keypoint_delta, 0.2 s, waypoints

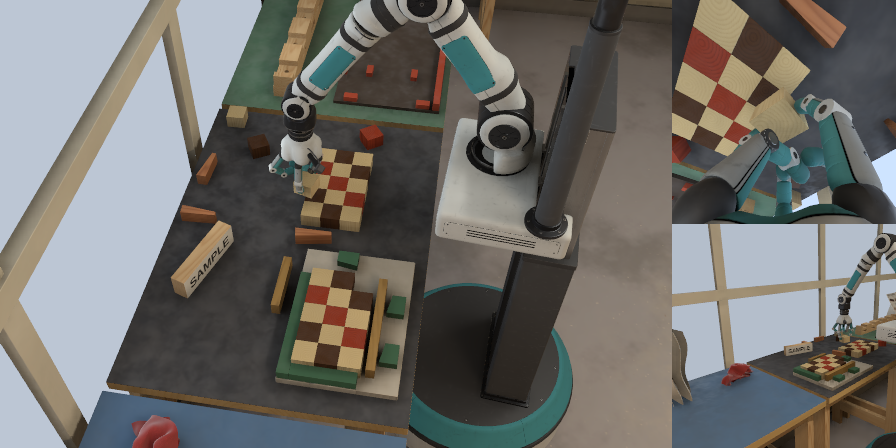R -93 1365 1338, 0 100 1, -90 0 44, 39, tips 0 28 100, 31 -9 151, 16 22 109, -16 22 109, -30 -9 150. Base. Camera 1467, -1 76 66, 100 1 0

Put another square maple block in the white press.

R532497444498499501505500496t500500499i491501498m500500500r501499500l509501497 B500500500
